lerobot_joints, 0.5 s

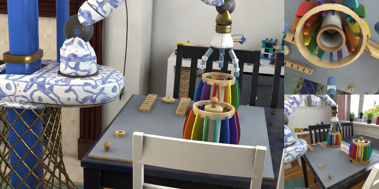R joints -15 41 0 78 1 61 106, 592 142 207, 0 2 -100, -3 -100 -2, 141, tips 0 -78 147, 67 39 147, -68 39 147. Torso joints 523. Base. Camera 632 -1666 640, -18 94 -29, 98 20 4
{"j1.pos": -14.6, "j2.pos": 40.8, "j3.pos": 0.0, "j4.pos": 77.6, "j5.pos": 1.0, "j6.pos": 61.4, "j7.pos": 105.6, "grip.pos": 99, "thumb_x.pos": 0.0, "thumb_y.pos": -78.4, "thumb_z.pos": 146.8, "index_x.pos": 67.4, "index_y.pos": 38.8, "index_z.pos": 147.0, "middle_x.pos": -68.3, "middle_y.pos": 39.4, "middle_z.pos": 146.9, "t1.pos": 523.5, "forward.pos": 0.0, "left.pos": 0.0, "turn_left.pos": 0.0}

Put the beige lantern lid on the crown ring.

{"j1.pos": -14.5, "j2.pos": 40.6, "j3.pos": 0.0, "j4.pos": 77.3, "j5.pos": 1.0, "j6.pos": 61.8, "j7.pos": 105.6, "grip.pos": 99, "thumb_x.pos": 0.0, "thumb_y.pos": -78.3, "thumb_z.pos": 146.9, "index_x.pos": 67.4, "index_y.pos": 38.7, "index_z.pos": 147.1, "middle_x.pos": -68.0, "middle_y.pos": 38.6, "middle_z.pos": 146.9, "t1.pos": 523.5, "forward.pos": 0.0, "left.pos": 0.0, "turn_left.pos": 0.0}
